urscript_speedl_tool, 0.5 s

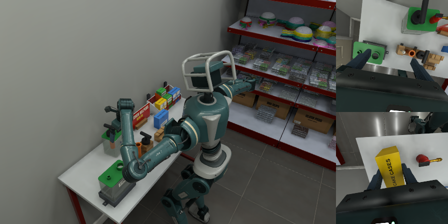R 293 1084 1537, 0 100 0, -40 0 -92, 51. L -222 848 932, -21 97 14, 55 0 84, 110. Base. Camera 1170, 2 60 80, 100 -3 0

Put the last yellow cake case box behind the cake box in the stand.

speedl(in_tool([-0.024, 0.012, -0.036, 0.00, 0.00, -0.14]), a=5) # right
rq_move(151) # right
speedl(in_tool([0.000, 0.000, 0.000, 0.00, 0.00, 0.00]), a=5) # left
rq_move(0) # left
set_base([0.000, 0.000, 0.000])
